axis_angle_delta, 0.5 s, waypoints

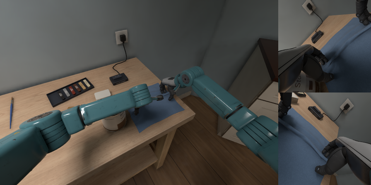R 635 -146 15, 1 0 -100, 89 45 1, 45, tips 15 13 124, 21 75 126, 4 70 125. L 542 30 15, 2 0 -100, -89 -46 -2, 40, tips 14 -13 124, 21 -68 126, 4 -69 125. Base. Head 0 45. Camera 134 0 527, 71 0 -70, 0 -100 0

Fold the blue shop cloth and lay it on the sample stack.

right position: 0.0 -0.1 -0.5; rotation: -0.44 0.86 -0.26 0.1; gripper: 2.0; thumb: 0.0 0.8 0.0; index: 0.0 -1.0 0.0; middle: 0.0 -1.0 0.0
left position: 0.1 0.1 -0.3; rotation: 0.89 -0.41 0.18 0.3; gripper: 2.1; thumb: 0.0 -0.9 0.0; index: 0.0 1.2 -0.1; middle: 0.0 1.0 0.0
base: 0.0 0.0 0.0
